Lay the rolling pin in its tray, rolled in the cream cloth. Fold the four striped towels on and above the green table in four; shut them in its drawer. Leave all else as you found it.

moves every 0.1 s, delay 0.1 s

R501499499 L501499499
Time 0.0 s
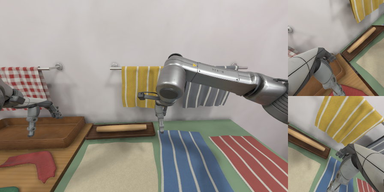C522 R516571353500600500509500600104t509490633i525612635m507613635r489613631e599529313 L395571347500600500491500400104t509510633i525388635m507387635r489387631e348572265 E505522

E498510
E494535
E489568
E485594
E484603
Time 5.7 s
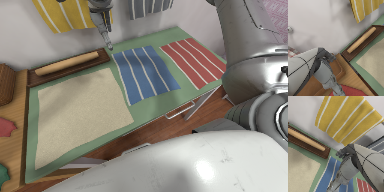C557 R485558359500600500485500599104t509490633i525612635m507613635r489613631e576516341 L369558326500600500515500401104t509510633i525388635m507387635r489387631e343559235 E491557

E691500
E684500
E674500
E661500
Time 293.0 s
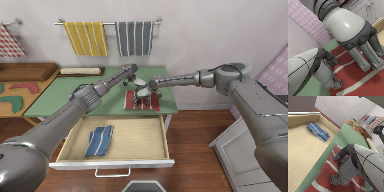C546 R495652377499600500400499497042t515526633i524584635m506586634r488586632e581561331 L493652404501600500400501498044t514475633i525417635m506413634r488413631e434586328 E500546

R502502499500497499500t500512498i500488499m500492500r500492500 L498503498500497500500t500487497i499511499m500508500r500508500
R503502498500497499500t499505499m500493500r500492500 L497502498500496501500t499494499m500507500r500508500
R503502498500497499500t499500501i500495500r500493499 L496502498500496501500t499499500m500505500r500508500
R502502499500497500500t498497501m500496500r500493499 L496503498500497501500t497515503i501495501m500500501r500499500
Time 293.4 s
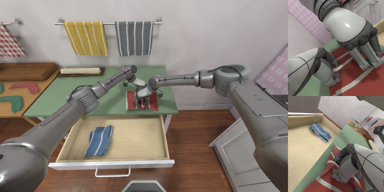C546 R495652376499600500400499493023t516536631i524573634m506577634r488577632e580563331 L493652404501600500400501493023t517464631i524426634m506422634r488423631e432587327 E500546

R502502499500496499500t498496502r500495500 L497503498500497501500t498512503i501497501m500499501r500499500
R503502499500496499500t499496501i500500501m500498501r500496500 L497503498500497501500m500500501r500499500
R503502499500497499500t499499501i500499501m500498501 L497503498499496500500t500501501r500503500
R503503499500497500500t499503499i500497500m500497500r500498500 L497504498499496500500i500501501m500504501
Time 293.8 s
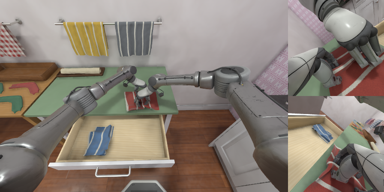C546 R496652377499600500401499489025t516533633i524573635m506575635r489571631e580564331 L492652404501600500401501489034t515473634i525424635m506422635r488423631e430588326 E500546

R503503499500496499500t500507499i500494499m500496500r500498500 L497504498500497501500t500495499i500502500m500501500r500504500
R503503499500496499500t500512497i500491498m500494499r500498500 L497504497500497501500t501487497i499507499m500503499r500504500
R502503500500497499500t500511497i500492498r500498500 L496504497500497500500t501481495i499510498m500505499
R502503499500497499500t500511497i500492498m500495499r500497500 L496503498500496500500t501485496r500502500
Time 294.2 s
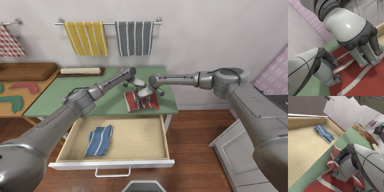C546 R497653377499600500401499484012t517540631i524566633m506571634r489569631e580565331 L492652404501600500401501485018t517461631i524429634m506426634r488427631e427589325 E500546

R501502499500497500500t500509497m500495499 L496503498500497501500t500491497i500508498m500504499r500503500
Rt500508498r500498500 Lt499495499i500506499m500503500r500504500
Rt499506498i499497500m500497500r500498500 Lt499496499m500503500
Rt499503499i499498500r500498500 Lt499496499i499505499r500502500
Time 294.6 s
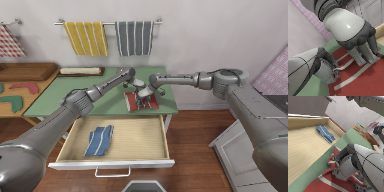C546 R497653377499600500402499481007t517542631i524564633m506566633r489566631e580566330 L491653403501600500402501482005t518454630i524434634m506431634r488431631e426590325 E500546

Rt499500500i500499500m500500501r500498500 Lt499496499i499505499m500502500r500502500
Rt499497501i500501501m500501501r500498500 Lt499500501i500503500r500502500
Rt499496501 Lt498501501r500502500
Rt499496502i500502501 Lt498503502i500501500m500500501r500502500
Rt499496502 Lt498504502r500502500
Rt499496501i501503501m500502501 Lt498505502i500499501r500502500
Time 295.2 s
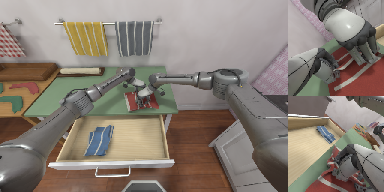C546 R497652377499600500402499481010t517539633i524564634m506566634r489563631e580566331 L491652403501600500402501482007t518456632i524435634m506432634r488435631e426590325 E500546

Rt499496501m500501501r500499500 Lt499505502
Lt499505502
Rt499496501 Lr500501500
Lt499504501m500500501r500502500
Rt499497501 Lt499502501
R501500499t500503500i500499500m500499500 L499501499t500498499i500502500m500502500
R501498499t500510497i499495499m500497499 L498498499t500492497i500505499m500503499
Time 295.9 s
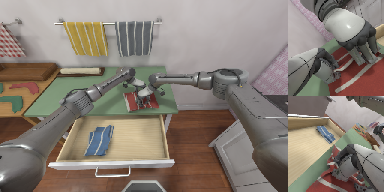C546 R497652377499600500402499481011t517538633i525565634m506566634r489562631e580566331 L491652404501600500402501482010t517460633i524435635m506432635r488437632e426590325 E500546

R500498499t501515495i499492498m500496499 Lt501486495i499509498m500505499
Rt501514496i499492498m500496499r500499500 L499498498t501488496m500504499r500501500
Rt500512496m500497499 Lt500491497
Rt500510497i499493498m500497500r500498500 Lt500493498i500505498r500502500
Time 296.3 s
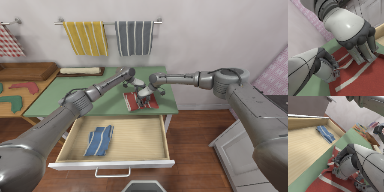C546 R497652376499600500402499481001t518545632i524562634m506563634r489562631e580565330 L491652403500600500402500482001t518454632i524438635m506436634r488438632e425590324 E500546

R500499498t500507497i499494498r500497500 Lt500496499i500504499
Rt500510496i499492497m500496499 Lt500491496i499507497m500503499
Rt500511496i499491497 Lt500489496i499508497m500504499r500501500
Rt500512496 Lt500488496i499509497
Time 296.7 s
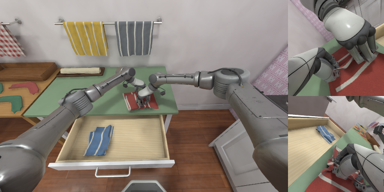C546 R497652376499600500402499481000t518545632i524562635m507562634r489560631e580565330 L491652403500600500402500482000t518453632i525437635m507436635r488439632e425590324 E500546

Rt500512496r500499500 Lt500488496
Rt501512495i499491497m500496499r500498500 Lt501488495m500504498r500502499
Rt501512495i499490497 Lt501488495i499510496m500505498
Rt501512495 Lt501488495
Rt501513495m499496498 Lt501488495
Rt501513495 Lt501488495i498510497r500501500
Rt501513495i498490496r500499500 Lt501488495
R500498499t501513495m500496499 L500497498t501488495
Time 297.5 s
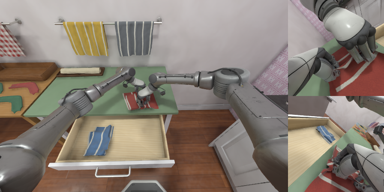C546 R497652376499600500402499481000t518545632i525561635m506561634r489558632e580565330 L491652403500600500402500482000t518453632i525438635m507436634r488440631e425590324 E500546

R500495499t501514495 L500495498t501487495r500501500
R499492498500501499500t501514495 L500492499t501487495
R499489498500502499500t501514494r500498499 L501489499500501500500t501487495r500501500
R499487498500502500500t501514494m500496498 L501487498500502500500t501487494i499510496m499505498
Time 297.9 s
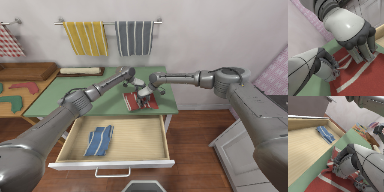C546 R497650376500600500402500482000t518545633i525561635m506560635r489558632e581563330 L491650403500600500402500482000t518453632i525438635m507437634r488441632e424589325 E500546

R499485498500502500500t501514494 L501485498500502500500t501487495
R498485498501502500500t501514494r500499500 L502485498500502500500t501487494
R498485498500502500500t501514494 L502484498500502500500t501487494
R499486498500502500500t501514494e500491501 L501486498500502500500t501487494
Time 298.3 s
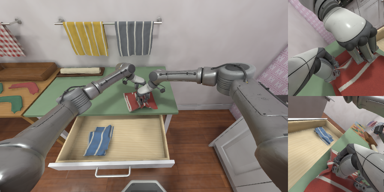C546 R496644376500600500401500485000t518545632i525561635m506560634r489557631e583559330 L492644403500600500401500485000t518453632i525438635m506437635r488441632e424586326 E500546

R499487499500502500500t501514494e499489501 L501487499t501487494
R499490499t501514494e498493501 L501490499499501500500t501486495
R499493498500501500500t501514494e498499501 L501492498t501486495
R499496498t501514494 L501496498500501500500t501486495
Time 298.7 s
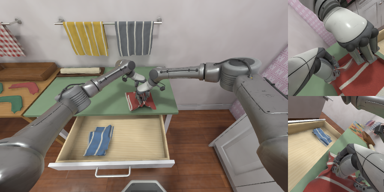C546 R496640376500600500401500487000t518545632i525561635m506560634r489557632e583555331 L492640403500600499401500487000t518454632i525438635m506437635r488441632e424584327 E500546

Rt501514495 Lt501487494
Rt501514495 L500498499t501487494m500505498r500501500
Rt501514494 Lt501487494
Rt501514494i498489496 Lt501487495
Rt501514494 Lt501487495
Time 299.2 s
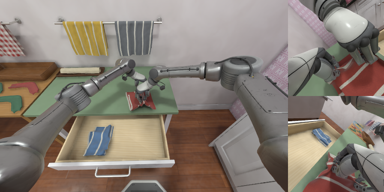C546 R496639375500600500401500487000t518545632i524561635m506560634r489557631e583554331 L492639403500600500401500488000t518453632i525438635m506437635r488442632e424584327 E500546

Rt501514494 Lt501487495
R500499498t501514494 Lt501487494
Rt501514494 Lt501487494
Rt501514494m500496498 Lt501487494
Rt501514494 Lt501487495
Rt501514494 Lt501487495
R500496498500501500500t501514494 L499496498t501486495
R499490498t501514494 L499490498500501500500t501487494
R498481498500502500500t501514494 L499481498500502500500t501487494
R497473497500503500500t501514494 L499472497500503500500t501487494
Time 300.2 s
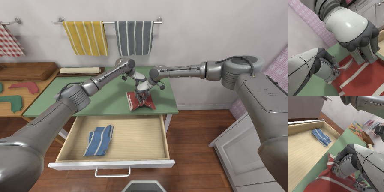C546 R495637375500600500401500488000t518545632i524561635m507560634r489557632e584552330 L492637403500600500401500489000t518453632i525438635m506437635r488442632e423582327 E500546

R495466496500504500500t501514495 L498466495500504500500t501487495
R492463494500505500500t501514495e499473500 L496463493500505500500t501486495
R489463492500506500500t501514494 L495464492500505500500t501486495
R488468491500506500500t501514494 L494467491500505500500t501487494
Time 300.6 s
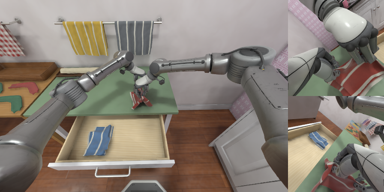C546 R493624374500600500400500495000t518545633i524561635m507560634r489557631e585541330 L491623401500600500400500495000t518453632i525438635m506437635r488442632e419576328 E500546

R487475489500504500500t501514494 L492475489500504500500t501487494e491487502
R486480487500503500500t501514495 L490481487500503500500t501487494i498511496
R483484483t501514495 L487485483t501486495
R480487478t501514494 L482487478t501486495
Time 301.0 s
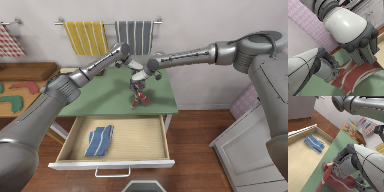C546 R488614370500600500400500501000t518545633i524561635m507560634r489557631e583533330 L488614397500600501400500500000t518454632i525438635m506437635r488442632e412574327 E500546

R476488473t501514494 L478488473t501486494
R474489469t501514494e483482501 L474489470t501486494
R473492467t501514494 L472491467t501486494
R472493467t501514494 L470493467t501486494
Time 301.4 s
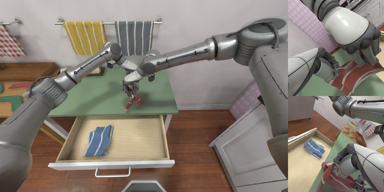C546 R478610359500600500400500501000t518545632i524561635m507560634r489557631e577524330 L479610386500600501400500500000t518453632i525438635m506437635r488442632e397575321 E500546

R473495467t501514495 L471495467t501486494
R474496469t501514495e474488501 L472497469t501486494
R474499470t501514494 L473499470t501486494
R473501470t501514494m499495498 L473501470t501486494
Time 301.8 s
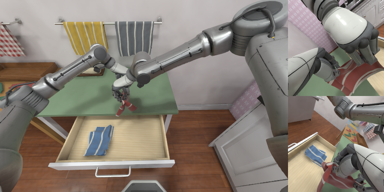C546 R467608347501600500400501501000t518545633i524561635m507560634r489557631e567518330 L467608374500600501400500499000t518453632i525438635m506437635r488442632e383576312 E500546

R473502469t501514494 L473502470t501486494
R473503468t501514494 L473503469t501486494
R473505469t501514494 L472504469t501486494
R472506470t501514494 L472506470t501486494
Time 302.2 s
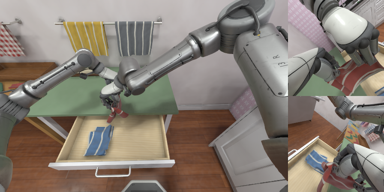C546 R455609335501600500400501501000t518545632i524561635m506560634r489556631e559521332 L456609362500600501400500500000t518453632i525438635m506437635r488442632e371576300 E500546

R473507471t501514494 L473507471t501486494
R474508472t501514494 L474508473t501486494
R475508475t501514494 L475508476t501486494
R477509479t501514494 L477509479t501486494e482494475
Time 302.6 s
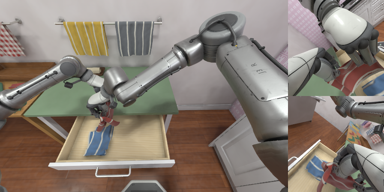C546 R444613324501600500400501501000t518545632i524561635m506560634r489556631e549530333 L444612351500600501400500500000t518453632i525438635m506437635r488442632e361576288 E500546

R479511483t501514494 L479511482t501486494
R482515486t501515495 L481515485t501486494
R484520488t501515495 L483520489t501486494
R485527490t501515494e481526499 L485526490t501486494
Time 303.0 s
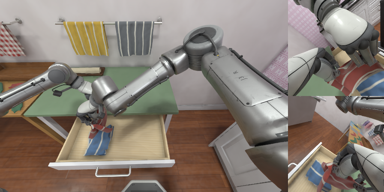C546 R435618317500600500400500501000t518545633i524561635m506560634r489556631e541538334 L435618344500600500400500500000t518453632i525438635m506437635r488442632e356574279 E500546

R487531491t501515494i499488496r500499500 L487531492t501486494
R490532493t501515494 L489532493t501486494
R493528496t501515494 L492528495t501486494
R495521498t501515494m500495498 L495521497t501486494
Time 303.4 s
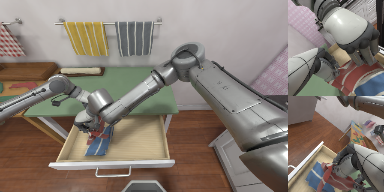C546 R430631314501600500400501501000t518545633i525561636m506560635r489556632e536550333 L430631341500600500400500500000t518453632i525438635m506437635r488442632e355579273 E500546

R497513498t501515494r500499500 L498513498t501486494
Rt501515494 Lt501486494
R501501499t501515494 Lt501486494
Rt501515494 Lt501486494
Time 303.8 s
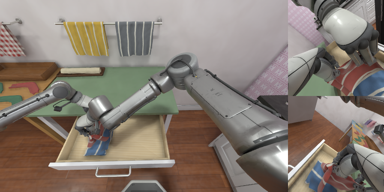C546 R428636314500600500400500501000t518545633i526561636m506560635r489555632e535554332 L429636341500600500400500500000t518453632i525438635m506437635r488442632e355580272 E500546

Rt501515494 L501499499t501486494
Rt501515494 Lt501486494
Rt501515494 Lt501486494
R502499499t501515494 L501499500t501486494
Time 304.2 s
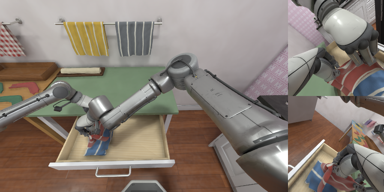C546 R428636314500600500400500501000t518545633i526561636m506560635r489555632e535554332 L429636341500600500400500500000t518453632i525438635m506437635r488442632e355580272 E500546

Rt501515494 Lt501486494
Rt501515494 L502499500t501486494
Rt501515494 Lt501486494
Rt501515494 Lt501486494
